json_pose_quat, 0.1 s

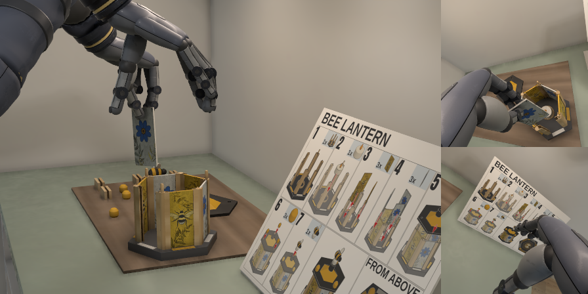R 554 -281 314, 0 0 -100, 100 0 0, 96, tips 15 -12 123, 21 106 124, 4 106 125, -13 107 122, -28 104 102. L 573 0 256, 10 -5 -99, -84 -54 -5, 0, tips 15 -38 123, 23 -52 125, 7 -52 125, -10 -43 56, -22 -42 51. Camera 386 -1223 470, 25 94 -22, 97 -26 -1
{"right": {"position": [0.554, -0.281, 0.314], "rotation": [0.000, -0.707, -0.707, 0.000], "gripper": 0.096, "thumb": [0.015, -0.012, 0.123], "index": [0.021, 0.106, 0.124], "middle": [0.004, 0.106, 0.125], "ring": [-0.013, 0.107, 0.122], "little": [-0.028, 0.104, 0.102]}, "left": {"position": [0.573, 0.000, 0.256], "rotation": [0.000, -0.877, 0.478, -0.056], "gripper": 0.000, "thumb": [0.015, -0.038, 0.123], "index": [0.023, -0.052, 0.125], "middle": [0.007, -0.052, 0.125], "ring": [-0.010, -0.043, 0.056], "little": [-0.022, -0.042, 0.051]}}

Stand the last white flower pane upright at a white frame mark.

{"right": {"position": [0.554, -0.279, 0.314]}, "left": {"position": [0.572, -0.011, 0.242], "rotation": [-0.002, -0.882, 0.468, -0.060], "thumb": [0.016, -0.047, 0.120], "index": [0.022, -0.049, 0.124], "middle": [0.006, -0.047, 0.122], "little": [-0.021, -0.041, 0.051]}}
